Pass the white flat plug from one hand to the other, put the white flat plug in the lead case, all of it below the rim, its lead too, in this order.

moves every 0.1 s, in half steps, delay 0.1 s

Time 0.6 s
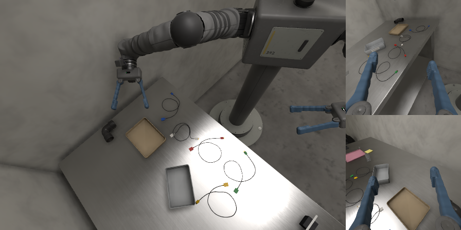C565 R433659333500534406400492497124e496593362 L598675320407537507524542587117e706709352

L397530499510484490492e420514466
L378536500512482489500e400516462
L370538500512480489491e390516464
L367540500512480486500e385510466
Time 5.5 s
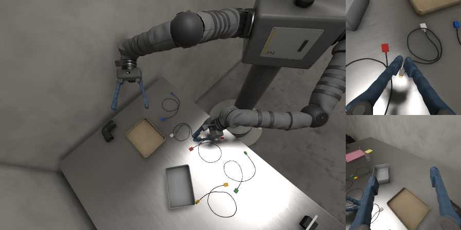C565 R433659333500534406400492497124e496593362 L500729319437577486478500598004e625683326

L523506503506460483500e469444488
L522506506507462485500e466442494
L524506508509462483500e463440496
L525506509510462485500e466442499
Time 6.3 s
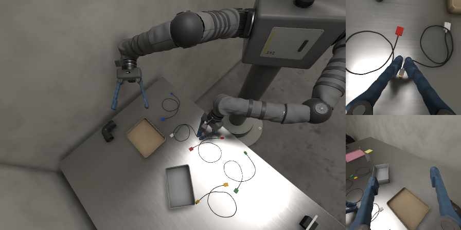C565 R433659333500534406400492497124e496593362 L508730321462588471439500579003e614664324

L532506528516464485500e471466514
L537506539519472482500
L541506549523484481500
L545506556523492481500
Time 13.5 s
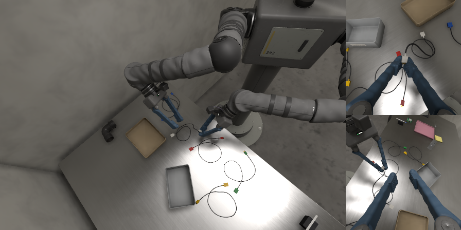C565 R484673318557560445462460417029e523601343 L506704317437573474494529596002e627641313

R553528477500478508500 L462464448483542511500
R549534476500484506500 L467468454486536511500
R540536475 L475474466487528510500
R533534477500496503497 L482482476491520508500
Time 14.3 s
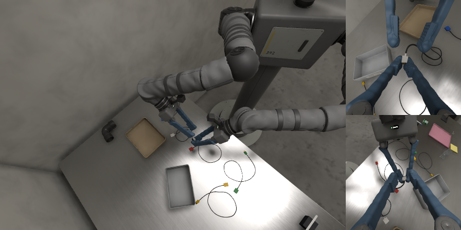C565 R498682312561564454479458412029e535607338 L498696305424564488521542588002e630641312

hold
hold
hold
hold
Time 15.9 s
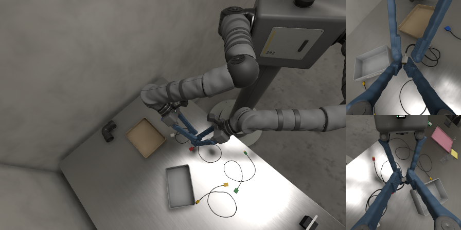C565 R500688309562564454489450414020e537613336 L498696305424564488521542588002e630642312

hold
hold
R501500501500500500481
R501500501
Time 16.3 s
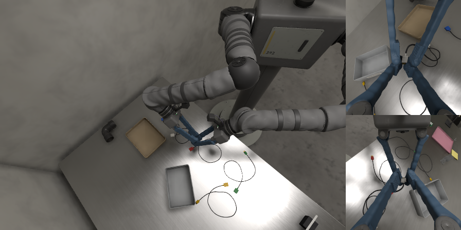C565 R501690308561564454490449415020e537614335 L498696305424564488521542588002e630642312

hold
hold
hold
hold
hold
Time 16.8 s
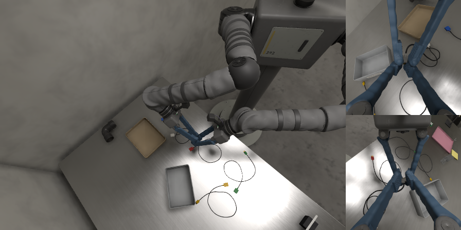C565 R501690308561564454490449415011e537614335 L498696305424564488521542588002e630642312

hold
L500500500500500500530
hold
hold
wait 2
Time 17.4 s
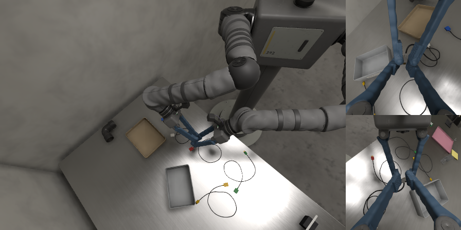C565 R501690308561564454490449415011e537614335 L498696305424564488521542588026e630642312

hold
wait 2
R497496500 L503498500
R494490500 L508496500
R489474503501502499500 L521490499
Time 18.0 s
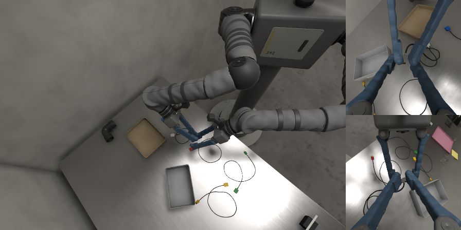C565 R501689308561564454490449415011e537614335 L498696305424564488521542588036e630642312

R482458504502506496500 L535482499
R470436506503514494500 L552474497500500500503
R460416508504522490500e475440526 L562466493501498501500
R455396507506528486500 L570458483507494504513
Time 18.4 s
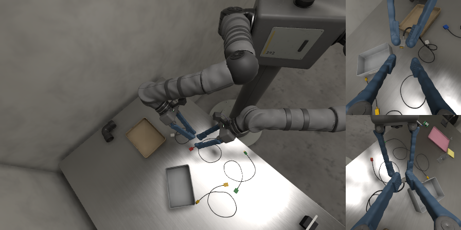C565 R497682308560564452484450415011e535610337 L504693305424563487521543588036e635640310

R452382507506534483500 L571448470510488510500
R449374507506538480500 L569440456515484516515
R449370507506540478500 L566432445519480520500
R447370509506542478500 L562428435524476525517
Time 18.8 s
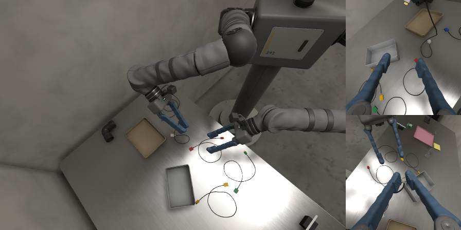C565 R489662309556560443463456418011e531596344 L516684299421559485512538592064e649637306

R447370509505542476500e487420562 L562424432525474526500
R447370509505542476500 L564424428526474527517
R447370509505540476500 L564424428526474527500
R447368509502540476500 L561428431523478527512
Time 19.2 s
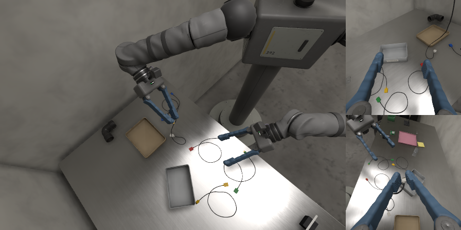C565 R480641311549555432439466428011e528582354 L527672288415549481493525597095e664640305

R450368509502540476500 L554434438522480526500e565514504
R455370507501540475500 L545446449518484522504
R463370505501540475500 L532460461512488516500
R470370504499540476500 L519476476508492509500
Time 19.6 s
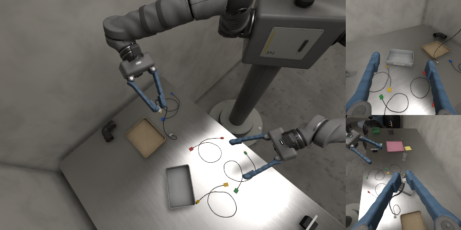C565 R472619312540550423420477444011e528571365 L536661278411540477479511597110e675643306

R480368502498538474500e534460545 L509488489504496504500
R489376497498538474500e540468536
R495386491496536476500 L501500499
R499402484496532479500
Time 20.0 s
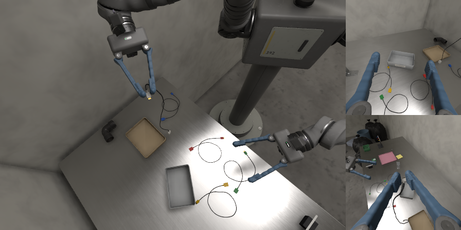C565 R469597312529545415407490463011e532564374 L537659276411538475477508597110e677643306

R502422479496528482500
R502444470496520487500
R502464462497514491500
R504480452499510496500
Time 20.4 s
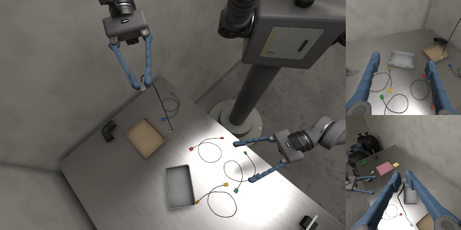C565 R469585309520542411403498477011e538561376 L537659276411538475477508597110e678644306

R505492445
R507498435500504500500
R509500428499504501500
R509500417
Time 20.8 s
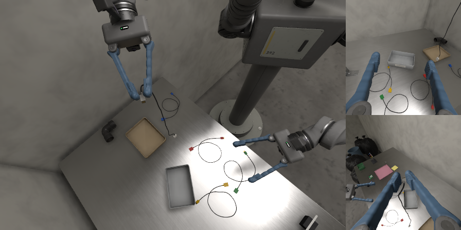C565 R470583299517541410402500481011e540563373 L537659276411538475477508597110e678644306

R510500410499504501500
R511500404500506500500
R511500401
R512500403499506499500
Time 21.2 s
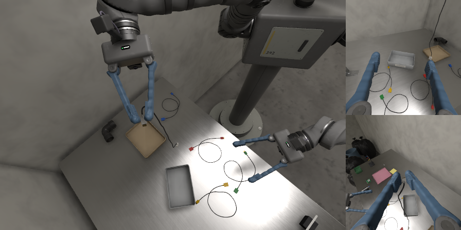C565 R472583284515541410401500484011e541568366 L537659276411538475477508597110e678644306

R511500407
R512500414497506500500
R510500421
R509500431499504501500
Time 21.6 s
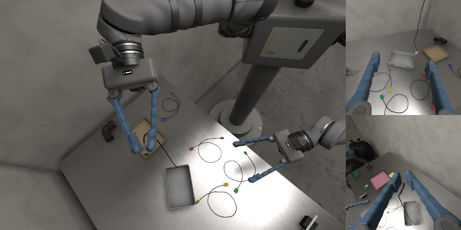C565 R474583268513541410401501486011e540573360 L537659276411538475477508597110e678643306

R506500439
R504500449499504501500
R505500456
R505500465
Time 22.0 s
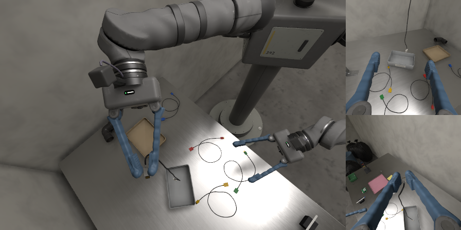C565 R475583258511541409401500488011e538578356 L537659276411538475477508597110e678643306

R505500473
R502500482
hold
hold
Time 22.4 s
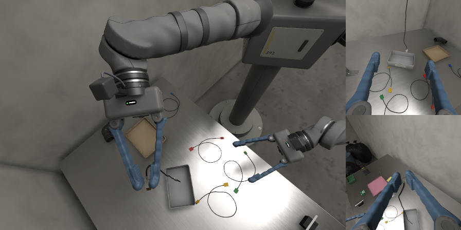C565 R475583254510541409401500489011e538580354 L537659276411538475477508597110e678644306

R499500499
hold
hold
R500500500
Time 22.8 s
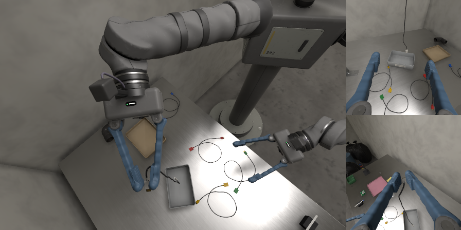C565 R475583253510540409401500489011e537580354 L537659276411538475477508597110e678644306

hold
hold
hold
R509510497501498499500
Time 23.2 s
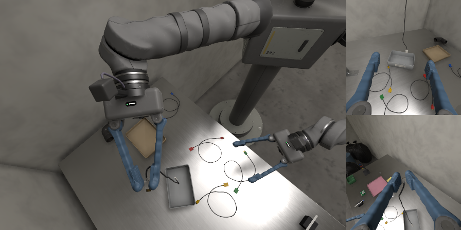C565 R475583253510540409401500489011e537580354 L537659276411538475477508597110e678644306

R520524495501496499500
R534546492500492500500
R544564488500488500500
R544582488500484500500
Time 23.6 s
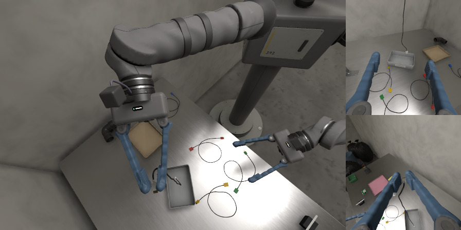C565 R479588253513541409401500486011e540581353 L537659276411538475477508597110e678644306

R536592488501484499500
R516596493501484499500
R492594497500486500500
R460588505500488500500
